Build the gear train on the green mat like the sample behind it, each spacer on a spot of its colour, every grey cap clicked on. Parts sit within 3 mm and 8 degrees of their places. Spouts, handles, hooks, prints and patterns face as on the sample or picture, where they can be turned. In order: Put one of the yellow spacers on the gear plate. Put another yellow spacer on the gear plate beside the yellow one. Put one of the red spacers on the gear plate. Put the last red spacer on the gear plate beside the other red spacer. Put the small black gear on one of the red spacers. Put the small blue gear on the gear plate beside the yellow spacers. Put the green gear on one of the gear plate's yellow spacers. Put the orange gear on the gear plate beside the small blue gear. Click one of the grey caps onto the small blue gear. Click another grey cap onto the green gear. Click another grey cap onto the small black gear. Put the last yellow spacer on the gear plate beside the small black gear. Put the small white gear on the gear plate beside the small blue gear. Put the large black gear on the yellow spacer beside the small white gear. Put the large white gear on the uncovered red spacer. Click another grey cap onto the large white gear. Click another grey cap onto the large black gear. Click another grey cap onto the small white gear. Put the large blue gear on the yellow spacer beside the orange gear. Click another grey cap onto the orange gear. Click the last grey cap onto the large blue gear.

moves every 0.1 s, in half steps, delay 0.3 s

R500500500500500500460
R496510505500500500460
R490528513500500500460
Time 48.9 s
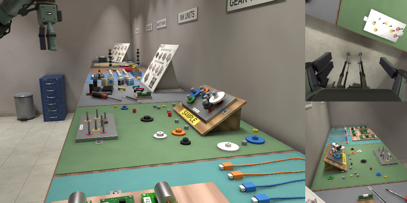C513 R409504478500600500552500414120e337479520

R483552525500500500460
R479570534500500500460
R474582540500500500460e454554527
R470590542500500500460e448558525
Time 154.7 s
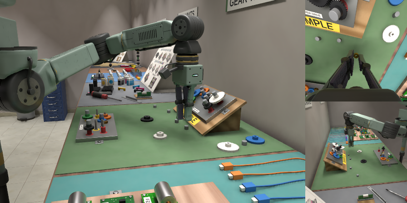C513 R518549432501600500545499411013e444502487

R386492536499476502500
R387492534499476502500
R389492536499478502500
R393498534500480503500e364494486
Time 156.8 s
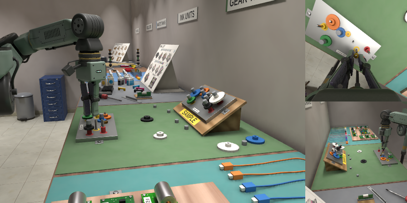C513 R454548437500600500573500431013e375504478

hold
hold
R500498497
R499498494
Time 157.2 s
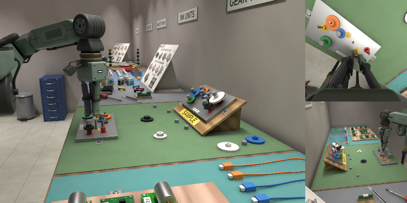C513 R455548438499600499573500431013e376504479

hold
hold
hold
hold
hold
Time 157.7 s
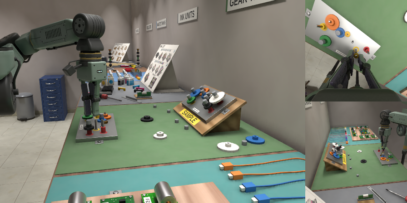C513 R454548437499600499573500431013e376504479

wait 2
R500514500
R500528500
R500540500
R500542500
R498538499
R498530499
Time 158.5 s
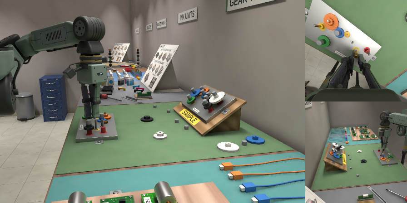C513 R454553437499600499573500431013e376506479

R500516500
R500506500
hold
hold
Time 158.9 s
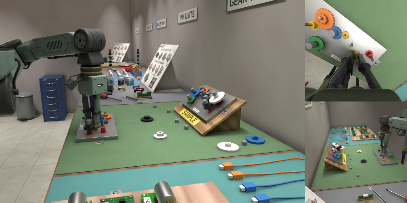C513 R454559437500600500573500432013e375509480

R500500500500500500510
R500500500500500500506
hold
hold
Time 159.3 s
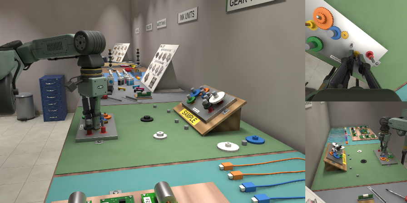C513 R454559437499600499573500431014e375510480

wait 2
R500478500
R503454500500500500513
R524440496
R550442494e558450504
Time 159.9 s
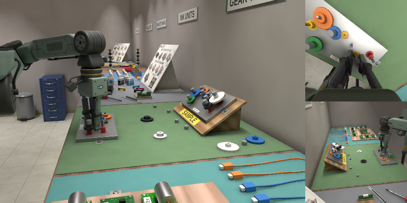C513 R454558437499600499573500431019e375509480

R580466488e588452507
R598494485e607466509
R609508483e618478508
R611512484e614484500
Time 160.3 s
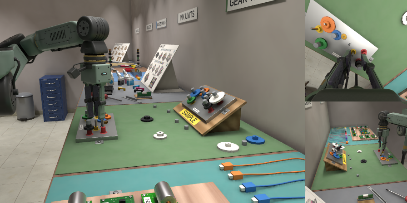C513 R461547437499600499573500431032e386500480

R611512484
R609512483
R603516484
R589522486
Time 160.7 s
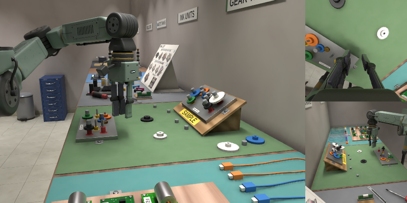C513 R484549433498600499573501431032e411496480

R557526491
R526524495
R507516501
hold
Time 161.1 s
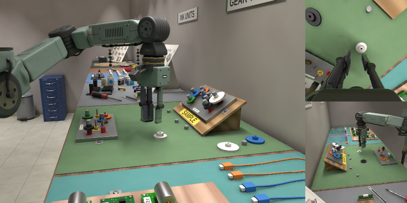C513 R504552429498600499573501431032e429497477

hold
hold
hold
R500516500
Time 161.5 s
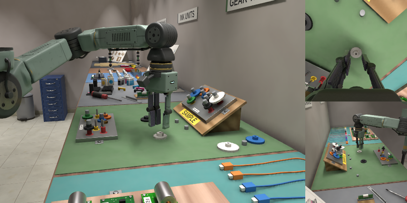C513 R505555429499600499573500431032e429498477

R500532500500500500495
R502534501
R500526500
hold
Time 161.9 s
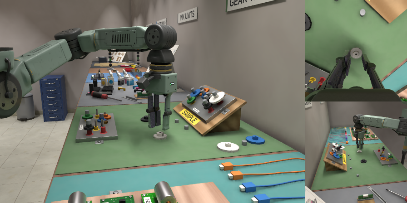C513 R505559429499600499573500431029e429500478

R500504500
hold
R500500500500500500473
hold
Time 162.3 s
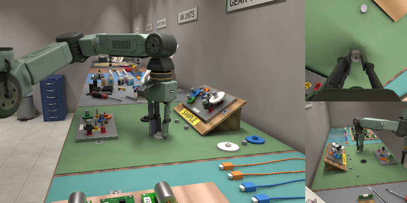C513 R505561429499600499573500431027e429501478

hold
hold
hold
hold
hold
